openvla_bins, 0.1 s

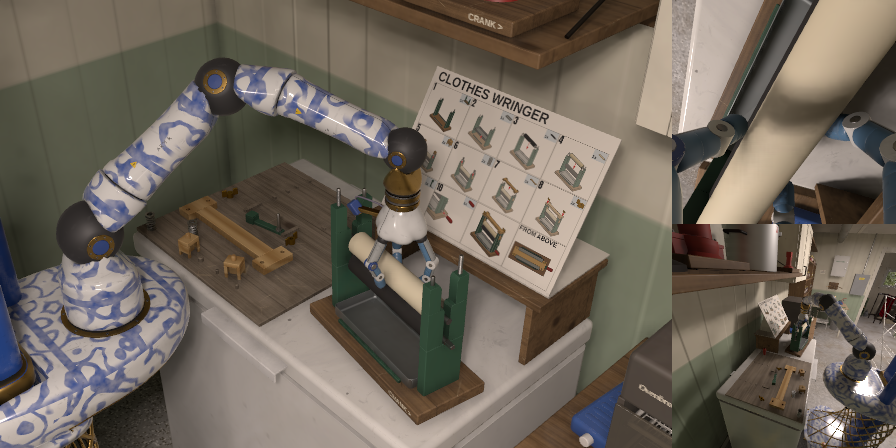R 113 88 1540, 1 82 57, 85 -31 43, 64, tips 0 -39 147, 35 20 147, -35 20 147. Base. Camera 1121, -1 -83 -56

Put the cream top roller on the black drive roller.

128 127 127 128 128 128 113 128 128 128 128 128 128 128 128 128 128 128 128
